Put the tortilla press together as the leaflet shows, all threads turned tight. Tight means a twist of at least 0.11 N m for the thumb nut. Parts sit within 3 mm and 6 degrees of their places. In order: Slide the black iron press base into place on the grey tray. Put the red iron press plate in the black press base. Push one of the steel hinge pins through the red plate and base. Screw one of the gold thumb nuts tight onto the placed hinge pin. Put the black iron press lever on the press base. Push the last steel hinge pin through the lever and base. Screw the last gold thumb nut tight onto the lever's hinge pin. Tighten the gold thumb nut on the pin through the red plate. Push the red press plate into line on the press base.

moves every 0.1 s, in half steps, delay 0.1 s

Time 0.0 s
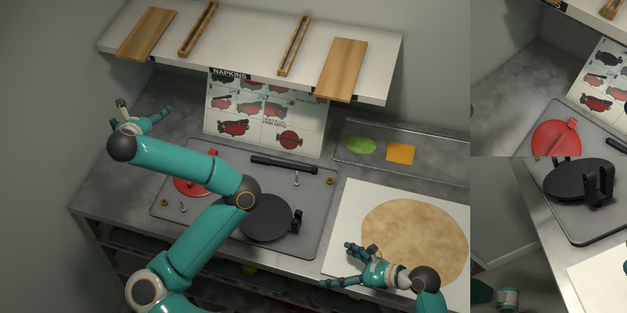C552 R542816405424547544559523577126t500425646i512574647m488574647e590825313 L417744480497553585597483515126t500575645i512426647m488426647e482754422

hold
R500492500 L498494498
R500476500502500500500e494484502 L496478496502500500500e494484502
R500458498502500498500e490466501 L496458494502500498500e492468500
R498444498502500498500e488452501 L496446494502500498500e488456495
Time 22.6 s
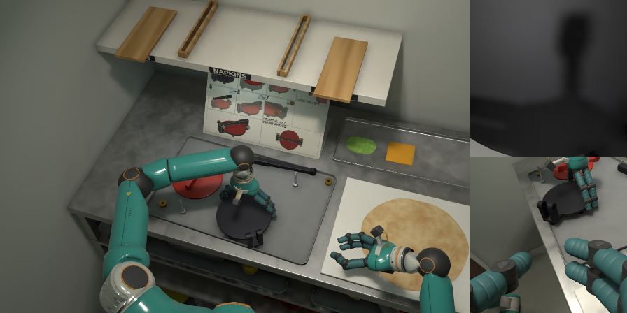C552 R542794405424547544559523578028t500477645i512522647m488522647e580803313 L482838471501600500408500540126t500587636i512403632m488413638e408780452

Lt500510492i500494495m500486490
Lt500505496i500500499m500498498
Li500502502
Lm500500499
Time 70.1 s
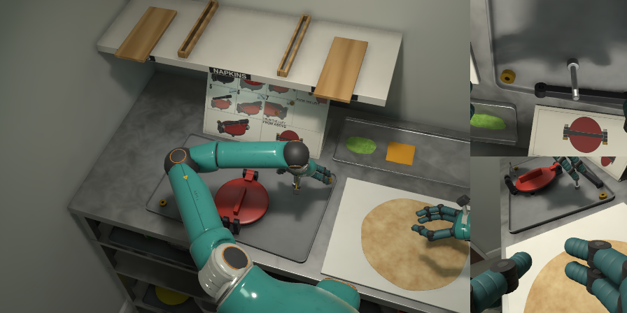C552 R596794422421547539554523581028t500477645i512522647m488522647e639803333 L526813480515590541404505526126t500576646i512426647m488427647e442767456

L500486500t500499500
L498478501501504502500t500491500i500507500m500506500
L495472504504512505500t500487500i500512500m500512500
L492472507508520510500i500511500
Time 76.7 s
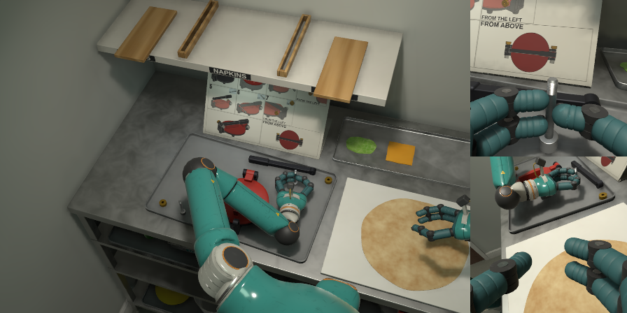C552 R596794422421547539554523581028t500477645i512522647m488522647e639803333 L521829491518515597598500482002t500511630i512492630m488492631e451781459

L500474500
L500478500
L500484500
hold
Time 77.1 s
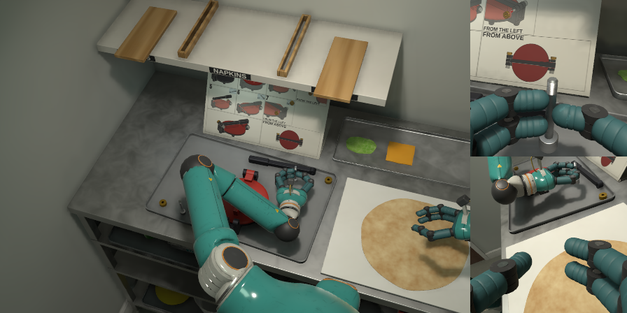C552 R596794422421547539554523581028t500477645i512522647m488522647e639803333 L521824491518515597598500482002t500511630i512492630m488492631e450778459

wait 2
L500500500
R499502503
R497506510503504501500t500503499i500497499m500497499 L507500497497502497500
R496510519506508500500t500502500i500498500m500498500 L516498496490504491500
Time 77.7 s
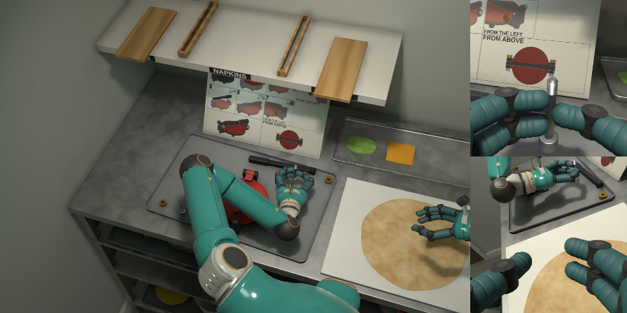C552 R595795423421547540554522581028t500477645i512522647m488522647e639803333 L521823491518515597598500482002t500511630i512492630m488492631e450778459

R492520533513514499500t500504499i500496499m500496499 L529496493482504486500
R487528548519522499500t500509497i500493498m500493498 L541496488475506480500
R483538560524528501500t500500501i500501500m500501500 L550498485468506474500
R481540567526530501500i500502501m500502501 L555494483465506471500
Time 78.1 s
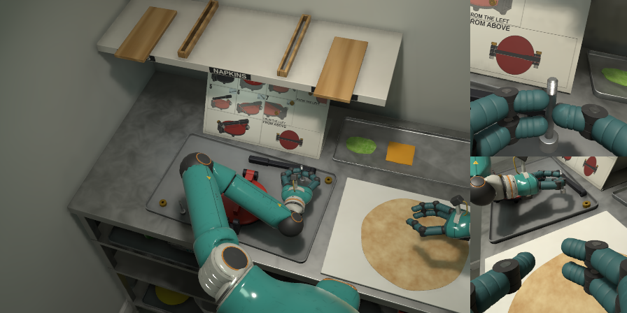C552 R593800432427542555564513575017t500483643i512516645m488517645e636811333 L528823489524527593597484479002t500511630i512492630m488492631e451776459

R482538565526528501500t500495502 L560492479462504470500
R485532555523526499500 L558492477461502470500
R489524539517520500500 L558492477461502470500
R494516524511512500500 L558490477461502470500
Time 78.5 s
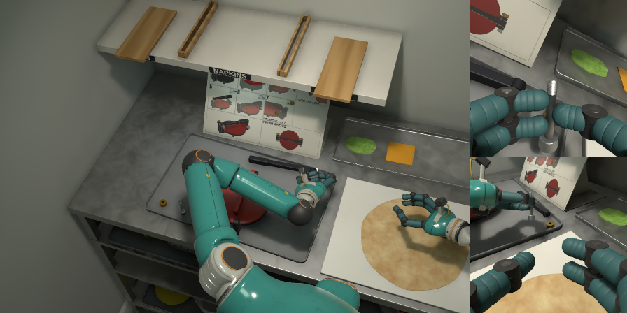C552 R590807445440530574578501562024t500479645i512520647m488520647e629820333 L542822484535546582589457486002t500511630i512492630m488492631e453774460

R498510511 L557490476459500473500i500501500m500504497
L556490474458500474500
L556488474458500474500
L554488474460498475500
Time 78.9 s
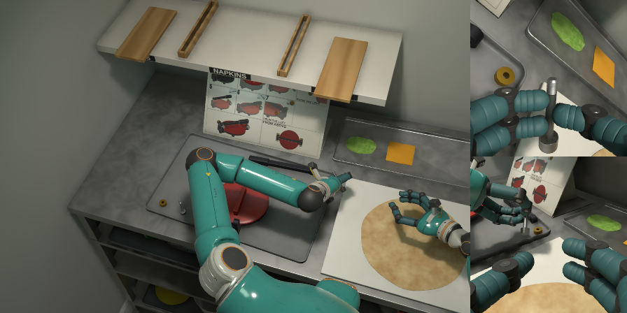C552 R590809448443528577580499560024t500479645i512520647m488520647e628822333 L555820478547560564578437502002t500511630i512492631m488492631e456773461

L554488474460498475500
L554488474458498475500
L553488475456498476500
L552488473458498475500
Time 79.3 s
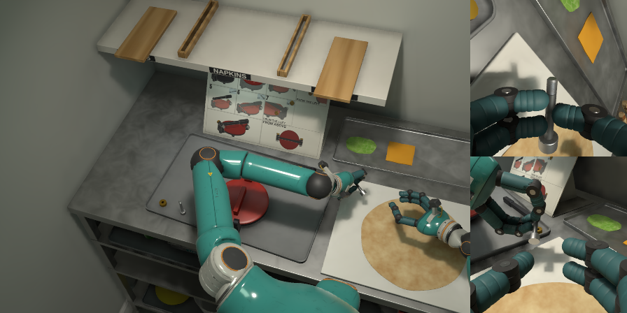C552 R590809448443528577580499560024t500479645i512520647m488520647e628822333 L567818472559568544565428525002t500511630i512492631m488492631e460774461

L544488476463498478500
L538490481467498483500
L527494487476498488500
L518496491486500491500
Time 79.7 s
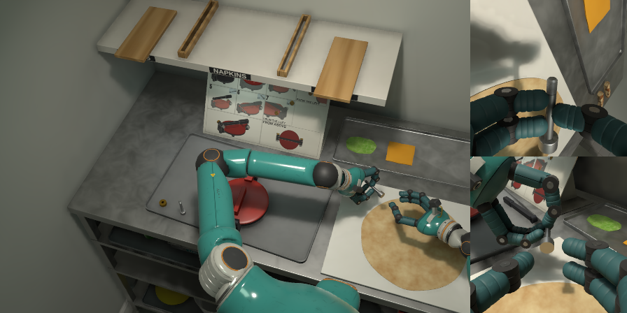C552 R590809448443528577580499560024t500479645i512520647m488520647e628822333 L577815467568568526553429546002t500511630i512492631m488492631e462776461

hold
hold
L500500500500500500500
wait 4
L497502499
hold
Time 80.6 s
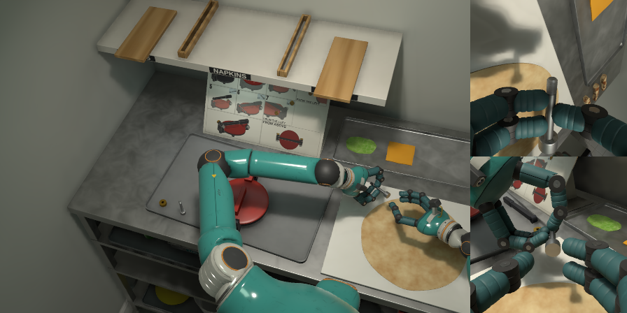C552 R590809448443528577580499560024t500479645i512520647m488520647e628822333 L578815466570567523551429549002t500511630i512492631m488492631e462777461

hold
hold
R497502503t500502500i500498500m500498500
R494504507500502500500t500506499i500495499m500495499
R492508512t500502499i500498499m500498499
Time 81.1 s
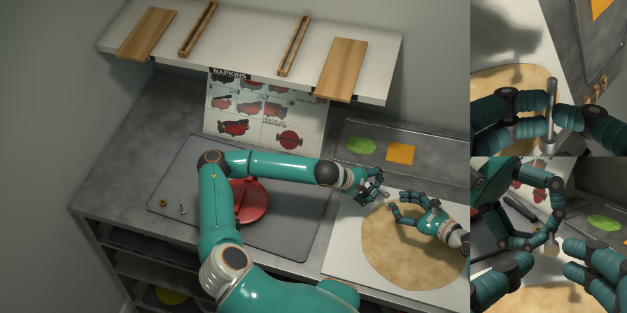C552 R589809448443528577580499559023t500480645i512519647m488519647e628822334 L578815466570567523551429549002t500511630i512492631m488492631e462777461

R489512515499504498500t500501500i500499500m500499500
R487514516t500498501i500501501m500501501
R485512517t500499501i500501501m500501501
R489510515500502500500
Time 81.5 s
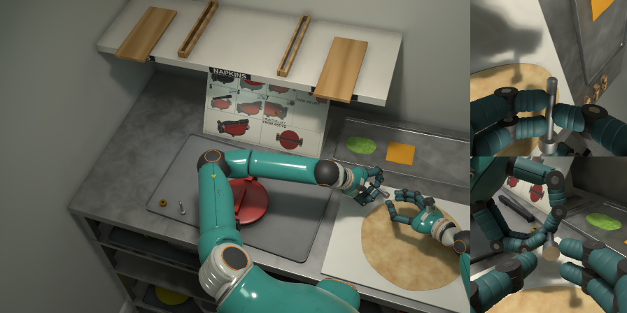C552 R587812452445528578582499558020t500481645i512517647m488517647e626823337 L578815466570567523551429549002t500511630i512492631m488492631e462777461

R492508514
R492506512
R491504510
R494502507
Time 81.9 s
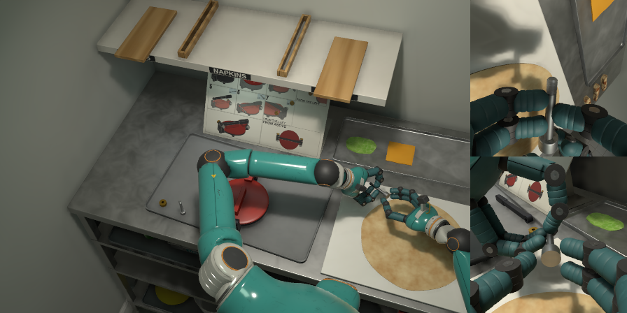C552 R585813455445528579582499557020t500481646i512518647m488518647e624823339 L578815466570567523551429549002t500511630i512492631m488492631e462777461

R498500505
hold
hold
Rt500505500i500495500m500495500
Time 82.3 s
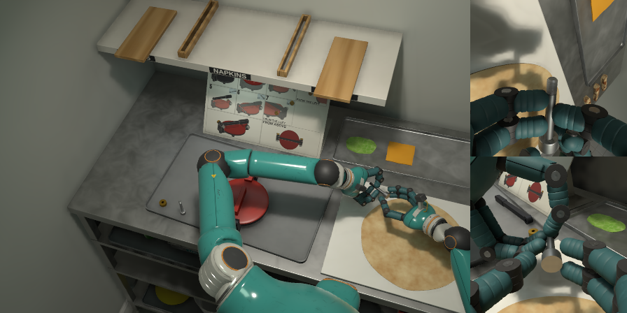C552 R584813456446528579582499557020t500481646i512518647m488518647e624823339 L578815466570567523551429549002t500511630i512492631m488492631e462777461

Ri500494500m500494500
Rt500505500
Rt500505500i500494500m500494500
Rt500501500i500494500m500499500
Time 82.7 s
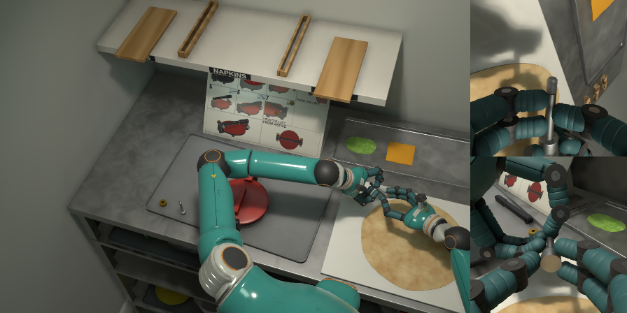C552 R584813455446528579582499557011t500485646i512512647m488514647e624823339 L578815466570567523551429549002t500511630i512492631m488492631e462777461

Rt500502499i500498499m500497499
Rt500506497i500496498m500494497
Rt500511495i500494496m500491496
Rt500510496i500494497m500492497
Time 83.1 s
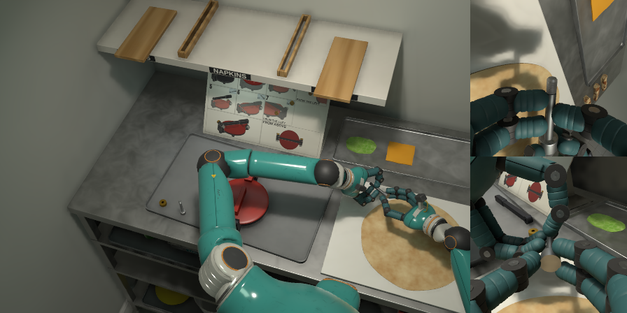C552 R584813455446528579582499557009t500486645i512511647m488512647e624823339 L578815465570567523551429549002t500511630i512492631m488492631e462777461

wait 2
Lt500498499i500501500m500503499
Lt500501500i500501500m500501500
Lt500502500i500498500m500498500
Lt500503500i500497500m500497500
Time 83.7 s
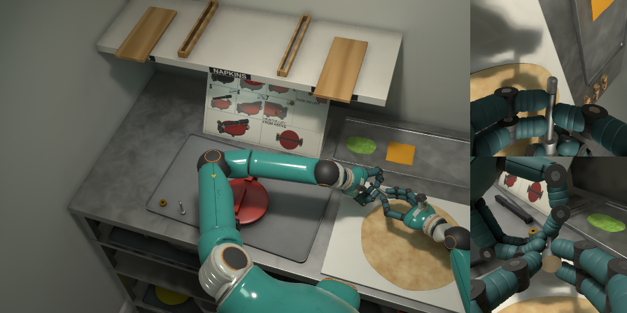C552 R584813456446528579582499557008t500487645i512510646m488512647e624823339 L578815466570567523551429549003t500512630i512492631m488492631e462777461

Lt500504500i500495500m500495500
Lt500508500i500491500m500491500
Lt500508500i500490500m500490500
Lt500506500
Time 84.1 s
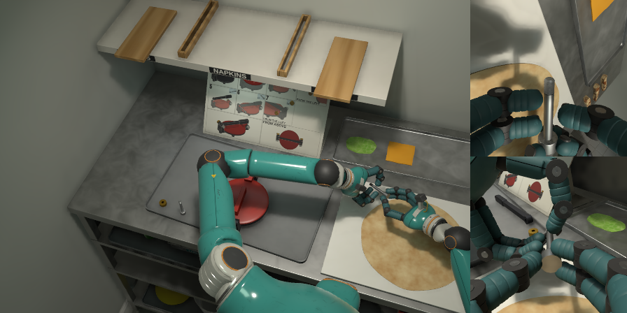C552 R584813455446528579582499557008t500487645i512510646m488512647e624823339 L578815466570567523551429549017t500519630i512484631m488484631e462777461

Li500496500
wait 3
Lt500499500
hold
hold
L496496500
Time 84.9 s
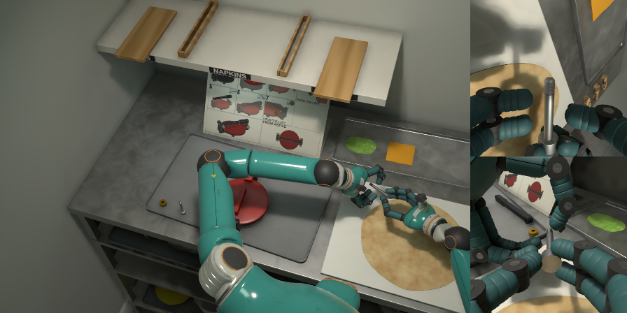C552 R584813455446528579582499557008t500487645i512510646m488512647e624823339 L578815466570567523551429549024t500521630i512480631m488480631e462777461

L490490497
L482482492
Ri500496499m500492497 L475476490
L471472492
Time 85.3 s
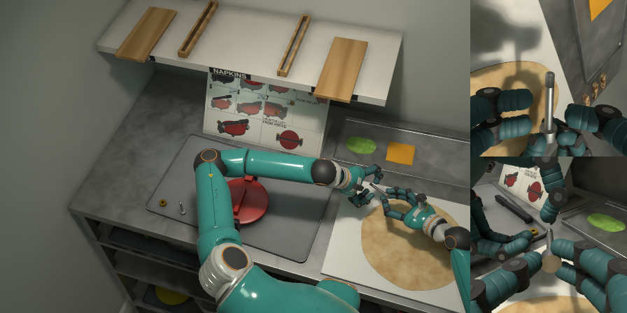C552 R584813455446528579582499557008t500487645i512510646m488512647e624823339 L574812464570567523551429549024t500521630i512480631m488480631e458775461

L473474491
L480480493
L488486496
L493494498
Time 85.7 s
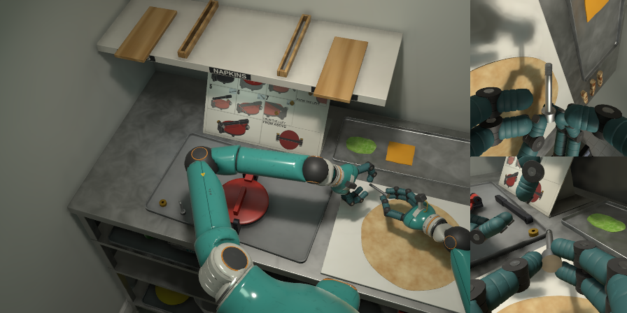C552 R584813455446528579582499557008t500487645i512510647m488512647e624823339 L570807463571567523551429549024t500521630i512480631m488480631e454771460

L497498499
hold
R500500500
Lt500501500
Lt500506506i500494506m500494506
Lt500521515i500477515m500478515
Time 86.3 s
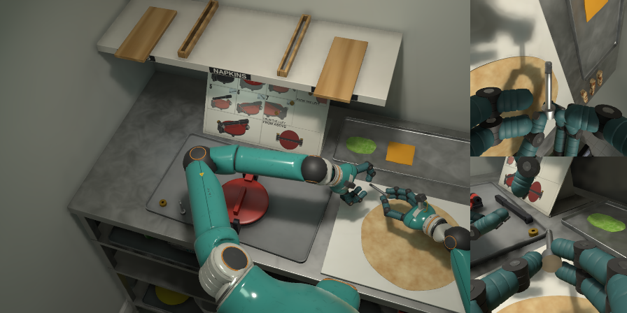C552 R584814455446528579582499557008t500487645i512510647m488512647e624823339 L569807463571567523551429549026t500522631i512479632m488479632e454771460

Lt500542517i500458516m500458516
Lt500546510i500453509m500453509
Lt500534502i500466502m500466502
Lt500518498
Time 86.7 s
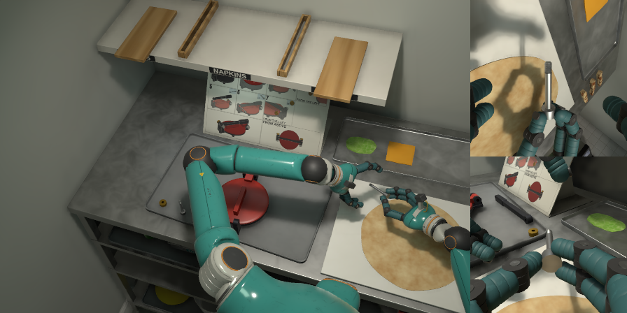C552 R584814455446528579582499557008t500487645i512510647m488512647e624823339 L569807463571567523551429549119t500568647i512432648m488432648e454771460

Li500494499m500494499
Lt500503499
Lt500496500i500504500m500504500
L499502503506502500500t500488500i500512500m500512500
L496506506514506497500t500488500
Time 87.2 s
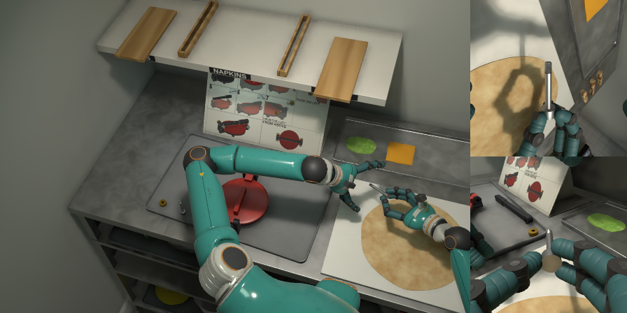C552 R584814455446528579582499557008t500487645i512510647m488512647e624823339 L569807463571566524551428547122t500570646i512431647m488431647e453771460

L494512511525512492500t500490499i500511499m500510499
L489514515535516491500t500493499i500510499m500510499
Ri500495498m500491497 L486518520543520490500t500494500i500511500m500511500
Rt500509496m500491496 L485520523549524489500t500495500i500512500m500512500
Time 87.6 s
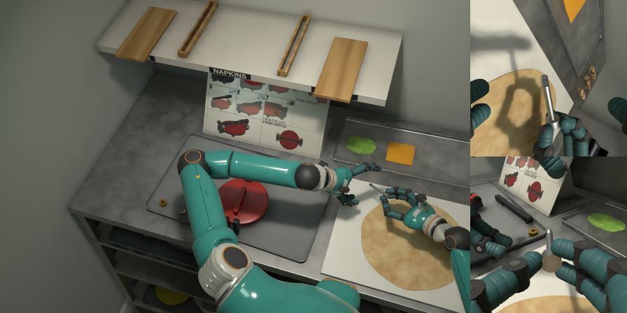C552 R584813455446528579582499557008t500487645i512510647m488512647e624823339 L567810466578555531551416521097t500559646i512445646m488445646e447774458

L482520524552528490500t500494500i500513500m500513500
Rt500510496i500494498m500490496 L481518522551530493500t500493500i500512500m500512500
L482518524552532495500t500492500i500512500m500512500
Rt500511496i500493497m500489496 L482518524551534497500t500491500i500512500m500512500
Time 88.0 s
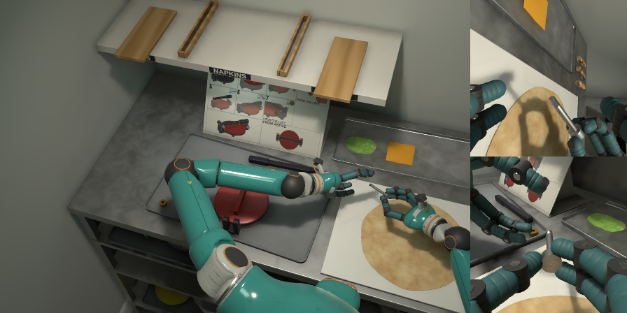C552 R584813455446528579582499557008t500487645i512510646m488512647e624823339 L564814472587538530546415475075t500551646i512459647m488459647e438778455

L482518524547536499500t500491500i500512500m500512500
L482514524548536501500t500491500i500512500m500512500
L479514523547536505500t500491500i500512500m500512500
Rt500510496i500495498m500490496 L479514523546536508500t500489500i500505500m500505500
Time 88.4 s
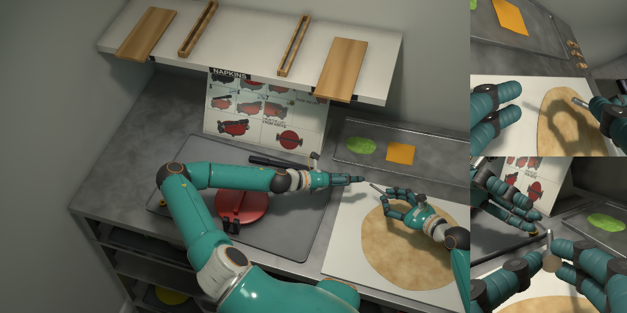C552 R584814455446528579582499557007t500487645i512510646m488512647e624823339 L559817477593531518535433435051t500541646i512473647m488472647e434777453

L480512525545536510500t500488500i500505500m500505500
L481514522546536512500t500488500i500503500m500504500e503484503
Rt500509496 L481512522545536517500t500491500i500501500m500501500e508484503
L479514523545534521500t500494499i500506499m500506499e513474506
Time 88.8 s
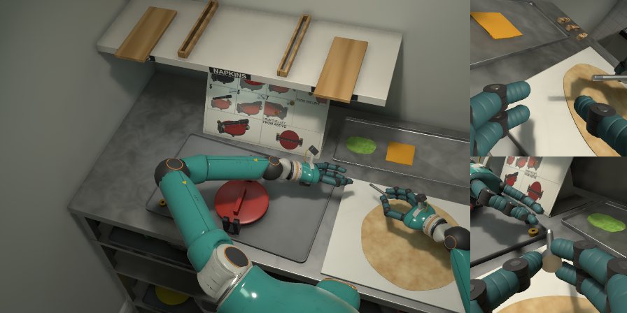C552 R584814455446529579582499557007t500487645i512510646m488512647e624823339 L555821481593537504518463409033t500528646i512477647m488477647e435773453

Rm500491496 L482510524544532524500t500497500i500501500m500501500
L483514522542530526500t500494498i500504499m500505499
L483510522543530528500t500487496i500509497m500509497
L483510522543528528500t500498500i500501500m500501500
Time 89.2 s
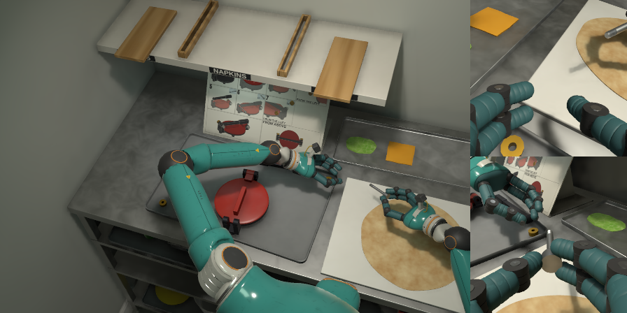C552 R584814456446528579582499557007t500487645i512510646m488512647e624823339 L550823486584555498499498400022t500521644i512481646m488482646e439765455

Rt500511496i500494498m500489496 L486510518539526528500i500497501m500497501
L489508515531520524500
L494506511522514517500
L497504508515510511500
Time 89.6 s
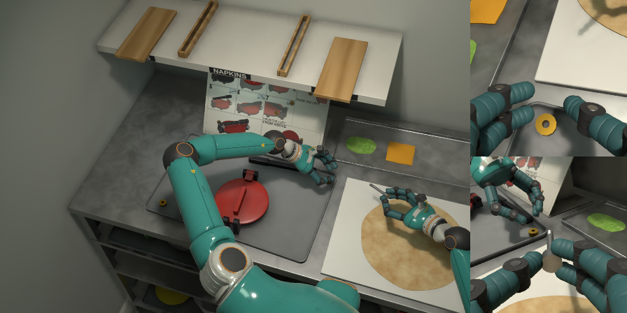C552 R584814455446528579582499557007t500487645i512510647m488513647e624823339 L548825490573569501482521404025t500522645i512479646m488479646e443760456

hold
Rt500509496i500495498m500491497
hold
Rt500508497
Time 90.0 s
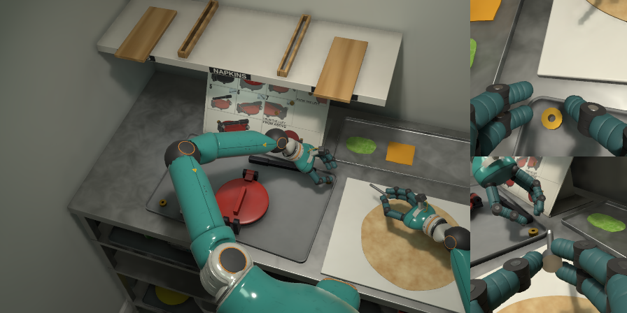C552 R584814455446528579582499557007t500487645i512510647m488513647e624823339 L547826491571570502479523405026t500522645i512479646m488479647e443760456

hold
Rt500506498i500496499m500492497
Rt500505498i500498499m500493497 L500502500
L499508503
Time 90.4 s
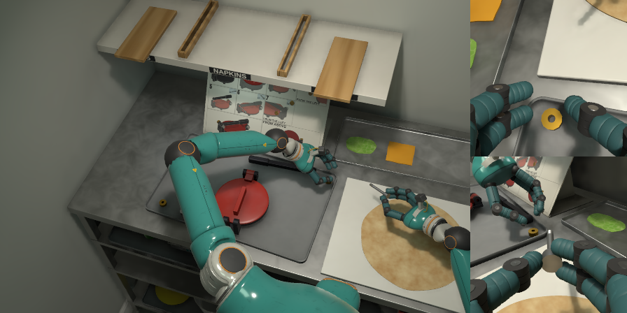C552 R584813455446528579582499557008t500487646i512510647m488513647e624823339 L547826491571570502479523405026t500522645i512479646m488479647e443760456

Rm500493498 L500518504
Rm500494498 L500526506499500503500
Ri500497499m500493498 L500530506
Rt500506497 L500530504
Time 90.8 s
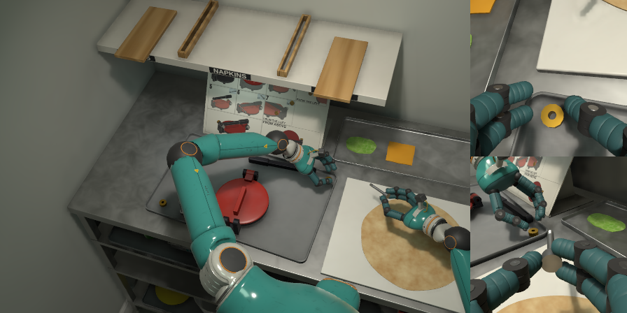C552 R584814455446528579582499557008t500487646i512511647m488513647e624823339 L547831492570571502479523405026t500522645i512479646m488479647e445762457

L501526502
Rt500507497 L500520500
Ri500496498m500492497 L498516501
Rt500509497i500495498m500491497 L498510501500498500500
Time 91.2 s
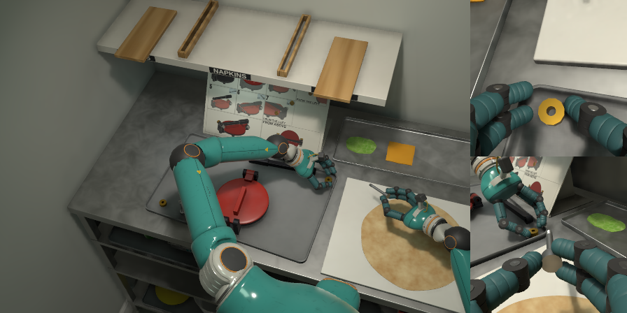C552 R584813455446528579582499557008t500487645i512511647m488513647e624823339 L548836492570571502479523405026t500522645i512479646m488480646e446765458

Rm500490496 L498506501
Rt500510496i500495498 Lm500498501
Rt500509496 Lm500497501
Lt500496500i500504500m500502501
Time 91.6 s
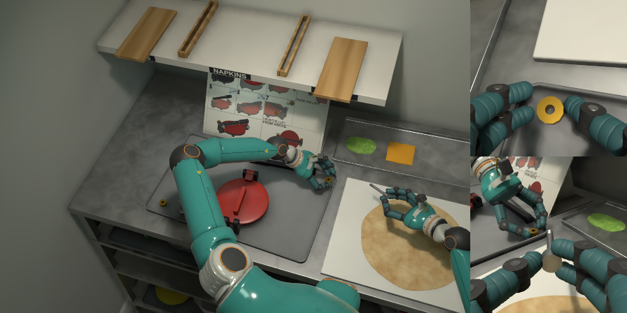C552 R584814455446528579582499557008t500487645i512510646m488513647e624823339 L547836492570571502480523405025t500522645i512479646m488481646e446765458

Li500505500m500503500
L501504502t500496500m500504500
Lt500501500i500505500m500501500
Lt500501500i500505500m500499500
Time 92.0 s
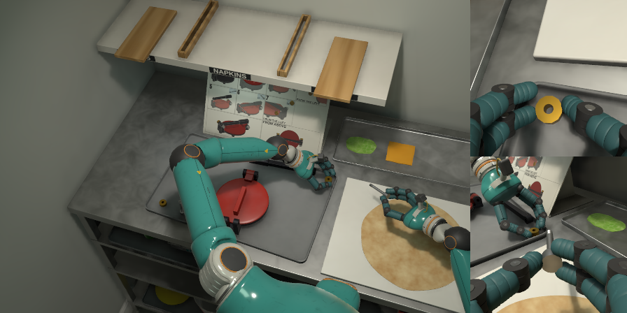C552 R584814455446528579582499557007t500487645i512510646m488513647e624823339 L547836492570571502480523405019t500520646i512484646m488483646e446765458

Rt500510496i500494498m500490496 Li500505500
Li500505500
Li500505500
Li500505500
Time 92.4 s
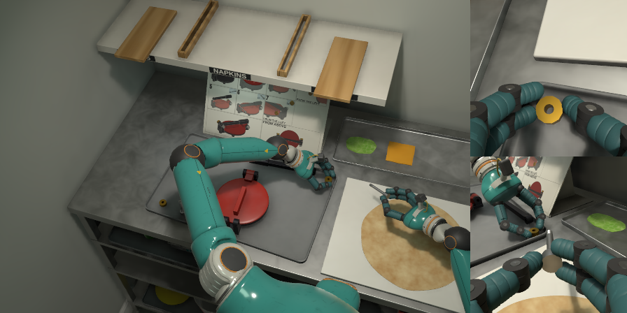C552 R584813455446528579582499557007t500487645i512510646m488513647e624823339 L547836492570571502480523405017t500520645i512489647m488483646e446765458

Li500505500
Li500505500
Lt500498499i500501499m500501500
Lt500494498i500503498m500504499
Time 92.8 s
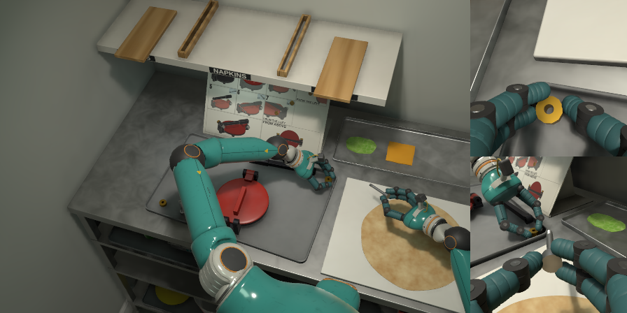C552 R584813455446528579582499557007t500487645i512510646m488513647e624823339 L547836492570571502480523405014t500520645i512494647m488483646e446765458

Lt500490497i500505497m500507498
Lt500490497
Li500504498m500508498
L500502500i500503499m500509497
